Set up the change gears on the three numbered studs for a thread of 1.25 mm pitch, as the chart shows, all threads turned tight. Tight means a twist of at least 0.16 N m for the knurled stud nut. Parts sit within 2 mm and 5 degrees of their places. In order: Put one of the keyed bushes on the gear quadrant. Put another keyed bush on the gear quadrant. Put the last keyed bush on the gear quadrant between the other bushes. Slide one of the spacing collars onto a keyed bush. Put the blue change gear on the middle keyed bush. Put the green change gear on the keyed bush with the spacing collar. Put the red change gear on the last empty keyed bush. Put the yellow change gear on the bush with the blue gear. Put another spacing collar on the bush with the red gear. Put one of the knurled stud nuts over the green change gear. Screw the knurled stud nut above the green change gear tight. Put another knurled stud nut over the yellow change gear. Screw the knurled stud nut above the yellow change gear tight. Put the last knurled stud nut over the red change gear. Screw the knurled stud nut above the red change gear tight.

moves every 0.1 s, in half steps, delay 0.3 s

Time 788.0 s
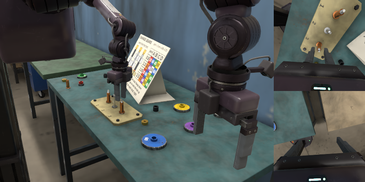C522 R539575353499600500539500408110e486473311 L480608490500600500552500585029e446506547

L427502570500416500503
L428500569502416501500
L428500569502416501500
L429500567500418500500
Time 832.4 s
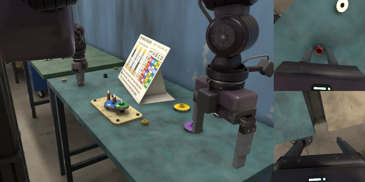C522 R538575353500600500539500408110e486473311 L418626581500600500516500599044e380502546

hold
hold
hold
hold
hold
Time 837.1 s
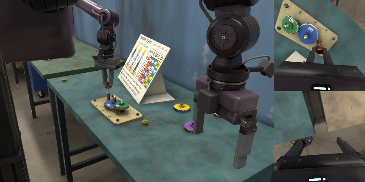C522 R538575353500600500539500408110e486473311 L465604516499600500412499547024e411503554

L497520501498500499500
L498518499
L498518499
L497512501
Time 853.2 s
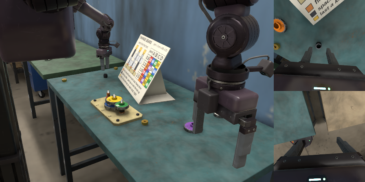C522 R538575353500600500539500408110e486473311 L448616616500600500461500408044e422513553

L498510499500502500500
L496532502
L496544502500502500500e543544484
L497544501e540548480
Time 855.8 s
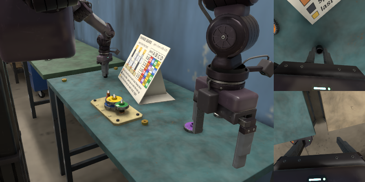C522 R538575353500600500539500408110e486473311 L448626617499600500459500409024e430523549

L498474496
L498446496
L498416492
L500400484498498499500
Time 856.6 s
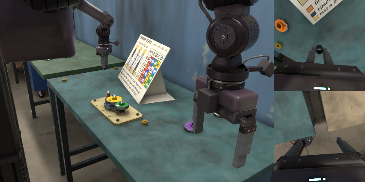C522 R538575353500600500539500408110e486473311 L448610616500600500460500408024e418508554

L520496383498478499500
L520500383497478501500
L520502383497478501500
L518500382498478499500
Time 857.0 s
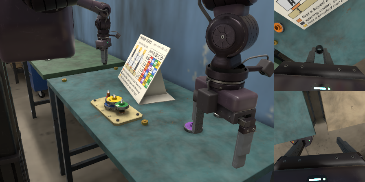C522 R538575353500600500539500408110e486473311 L451600596500600501472501404024e398502553

L518500382498478499500
L520500383500478500500
L520500383499478502500
L519500385497478501500
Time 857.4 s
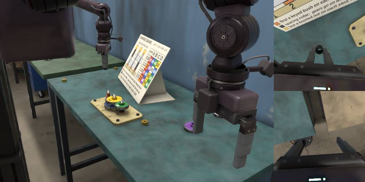C522 R539575353500600500539500408110e486473311 L455600570500600500488500401024e390501551

L517500387498478499500
L517500387498480499500e547506512
L516498388500480500500e559504515
L516498397500480500500e567506513
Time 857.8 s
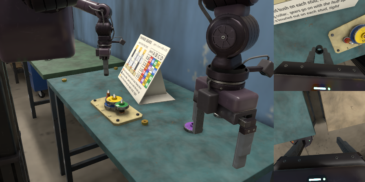C522 R538575353500600500539500408110e486473311 L460600545500600500505500400024e392502552

L510510426498486499500
L505520461498492499500
L499516483
L498506496
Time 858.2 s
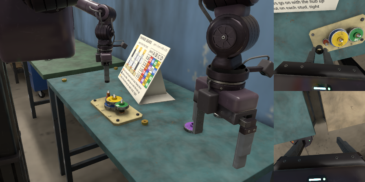C522 R538575353500600500539500408110e486473311 L463600520500600500521500402024e404503554

hold
hold
hold
hold
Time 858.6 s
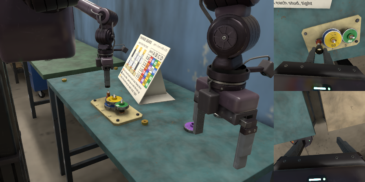C522 R539575353500600500539500408110e486473311 L464603514500600500524500403024e409505554

L499500502
L500500504
hold
hold
hold
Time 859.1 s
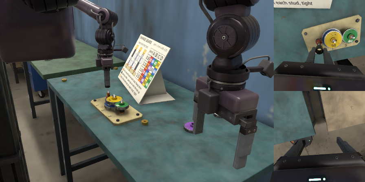C522 R539575353500600500539500408110e486473311 L465603515500600500524500403024e409505554

L497516501
L497530501
L497532501
L497528501
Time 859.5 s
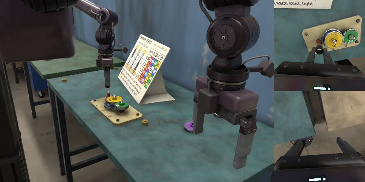C522 R538575353500600500539500408110e486473311 L465603515501600500524500403024e409505554

L498524499
L498522499
L497522501
L497520501
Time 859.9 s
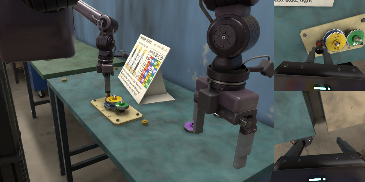C522 R539575353500600500539500408110e486473311 L465611515500600500524500403024e410507554

L497512501
hold
hold
L496498500500500500514
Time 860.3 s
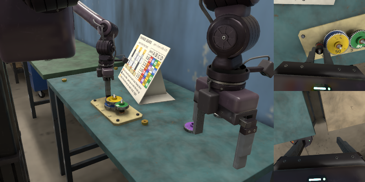C522 R539575353500600500539500408110e486473311 L465615515500600500524500403024e412509554

hold
hold
hold
hold
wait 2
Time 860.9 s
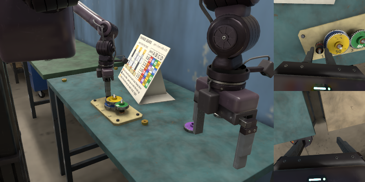C522 R539575353500600500539500408110e486473311 L464616515500600500524500403038e412509554

hold
L501474498
L504448493500502500503
L526444469500510500500e539486501
L553454443500518500504
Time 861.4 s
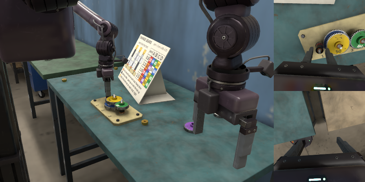C522 R539575353500600500539500408110e486473311 L464615515500600500524500403038e412509554

L574472425502524501500
L582492414502528501500
L584500408500530500500e635512458
L581500409500530500505e628502447
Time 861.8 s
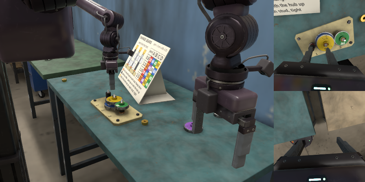C522 R538575353500600500539500408110e486473311 L473604507501600500515500401042e420507554

L580498411500530500500e618498436
L578502414498530499500e612482423
L568526427498526499500e593490423
L554548442501520498500e563522435
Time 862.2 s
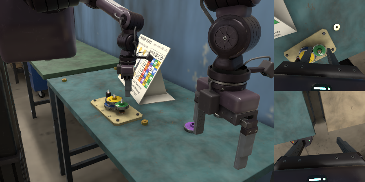C522 R539576353499600500539500408110e486473311 L492604486500600500492500400047e450509545

L530552467498512499500e534534455
L511544490498504499500e514524478
L499526502
L495508501
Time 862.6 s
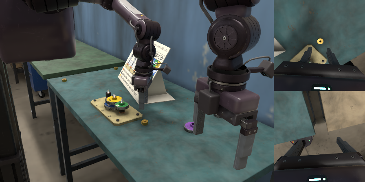C522 R539575352500600500539500408110e486473311 L506611470500600500474500403047e470509528

hold
hold
L499516502
L499534502
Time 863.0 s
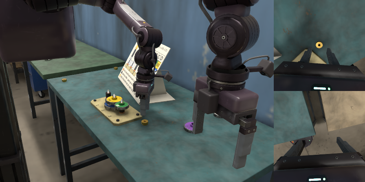C522 R538575353500600500539500408110e486473311 L507616470500600500473500404047e471513525

L496542502
L496540502
L496536502
L497528501
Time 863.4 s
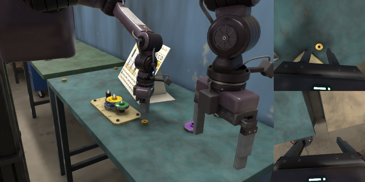C522 R539575353500600500539500408110e486473311 L507621470500600500473500404047e471515525

L497514501
hold
hold
L497500501500500500460
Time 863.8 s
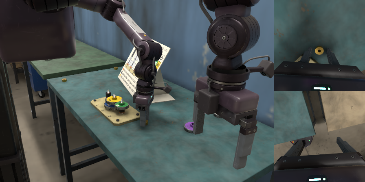C522 R539575353500600500539500408110e486473311 L507628470500600500473500404047e471520523

L497500501500500500460
L497498501500500500460
L497498501501500498460
L497498501501500498471
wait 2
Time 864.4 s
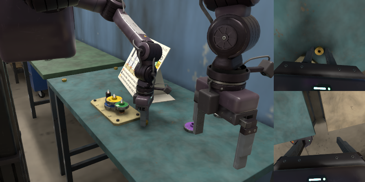C522 R539575353500600500539500408110e486473311 L507629470500600500473500404029e471520523

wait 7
L497470501
L496440502e501464514
L491410506499498502500e498446522
L481394512499494502500e484446535
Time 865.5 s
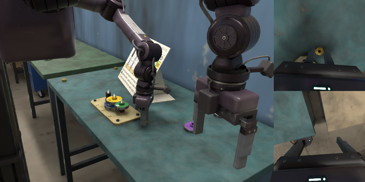C522 R539575353500600500539500408110e486473311 L507629470500600500473500404027e471520523

L451410534500480500500e458458554
L422440555500466500500e437468565
L406470567500458500500
L405494568499458502500
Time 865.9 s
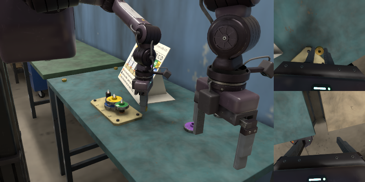C522 R539575353499600500539500408110e486473311 L505610471500600500475500403027e469510528

L430512549499470502500
L461522525502484501500
L483516508502494501500
L496504502500498500500
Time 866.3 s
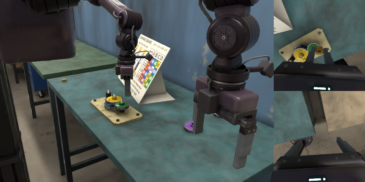C522 R538575353500600500539500408110e486473311 L487602485501600499504499400027e451506544

hold
hold
L496504502500490500500
L497510501500478500500
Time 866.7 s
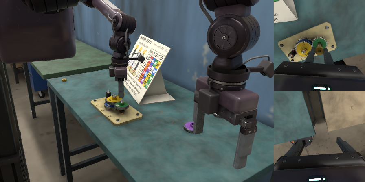C522 R539575353500600500539500408110e486473311 L482606488500600500512500401027e447508546

L498514499500476500500
L498514499500480500500
L498516499498488499500
L497518501499504497500
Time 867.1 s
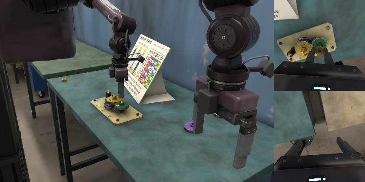C522 R538575353500600500539500408110e486473311 L482607489500600500520500402027e447509546

L496512502500548500500e509492496
L497502501500590500500e515480495
L497500501500608500500
L497500501500612500500
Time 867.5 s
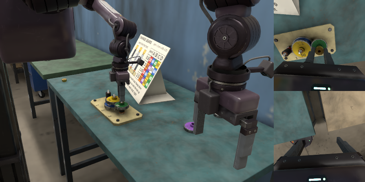C522 R539575353500600500539500408110e486473311 L482611488500600500527500404027e446511546

L497500501500614500500e515478495
L497500501500614500500
L497500501500612500500
L497500501500612500500e515482490
